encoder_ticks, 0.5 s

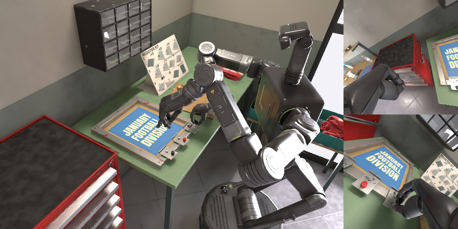R joints 100 26 -116 135 52 -103 144, 358 -126 93, 7 -4 -100, 85 -52 8, 10, tips 15 35 124, 23 61 125, 6 59 125, -10 43 56, -22 42 51. L joints 105 49 -62 98 75 -100 44, 504 248 401, 0 0 -100, -100 0 0, 0, tips 13 -49 121, 21 -45 123, 5 -50 125, -12 -51 122, -28 -88 110. Torso joints 284. Base. Camera 515 948 975, -1 -79 -61, -100 -2 5
3181,2339,725,3586,2643,876,3684,10,15,35,124,23,61,125,6,59,125,-10,43,56,-22,42,51,3243,2601,1337,3164,2903,907,2551,0,13,-49,121,21,-45,123,5,-50,125,-12,-51,122,-28,-88,110,284,0,0,2048

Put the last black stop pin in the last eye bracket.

3143,2331,696,3566,2594,885,3696,0,15,44,121,22,55,123,6,56,123,-10,43,56,-21,41,51,3243,2601,1337,3165,2903,907,2551,1,21,-82,98,19,-27,113,5,-38,118,-12,-51,122,-27,-87,110,284,0,0,2048
